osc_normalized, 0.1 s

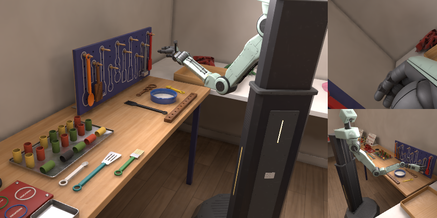R 762 423 232, 61 78 -14, 79 -62 -2, 29, tips 20 32 149, 31 80 151, 8 80 150, -13 48 79. Base. Camera -1281 648 744, 90 -11 -42, -10 -99 5

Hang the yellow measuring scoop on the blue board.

[-0.102, -0.074, -0.076, -0.126, 0.095, -0.042, 0.50, 0.000, 0.000, 0.000, 0.000, 0.000, 0.000, 0.000, 0.000, 0.000, 0.000, 0.000, 0.000, 0.000, 0.000, 0.000]
